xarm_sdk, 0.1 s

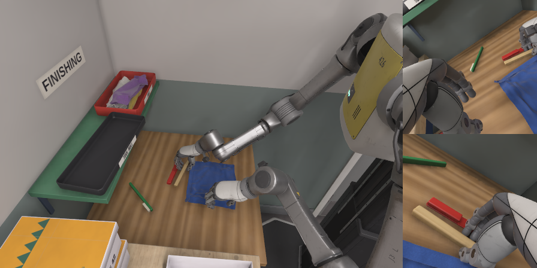R 649 -22 17, 6 8 -99, 99 8 7, 19, tips 16 33 134, 25 68 135, 6 69 135, -11 69 131. L 418 184 163, 8 -8 -99, -98 -19 -7, 39, tips 14 -23 135, 25 -78 136, 7 -78 135, -12 -79 131. Base. Camera 363 647 885, 22 -71 -66, -94 -33 4
right.set_servo_cartesian([649.1, -21.8, 17.0, 175.9, -4.2, 95.0])
right.set_gripper_position(157)
right.move_thumb(15.7, 32.8, 133.7)
right.move_index(24.8, 67.7, 135.2)
right.move_middle(6.3, 68.5, 135.2)
right.move_ring(-11.0, 68.9, 130.9)
left.set_servo_cartesian([417.8, 183.7, 163.4, -176.1, -5.5, -79.3])
left.set_gripper_position(319)
left.move_thumb(14.1, -23.3, 134.6)
left.move_index(24.5, -78.4, 135.6)
left.move_middle(6.8, -78.5, 135.4)
left.move_ring(-11.6, -79.2, 131.0)
base.move(0.0, 0.0, 0.0)

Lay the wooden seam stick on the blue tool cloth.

right.set_servo_cartesian([648.7, -21.9, 16.8, 175.9, -4.2, 95.0])
right.set_gripper_position(0)
right.move_thumb(16.7, 44.6, 131.1)
right.move_index(23.7, 61.1, 133.6)
right.move_middle(6.3, 64.9, 134.2)
right.move_ring(-11.1, 68.1, 130.9)
left.set_servo_cartesian([417.7, 183.6, 163.5, -176.1, -5.5, -79.3])
left.move_thumb(13.8, -23.2, 134.6)
left.move_middle(6.7, -78.2, 135.3)
left.move_ring(-11.6, -79.3, 130.9)
base.move(0.1, 0.0, 0.0)
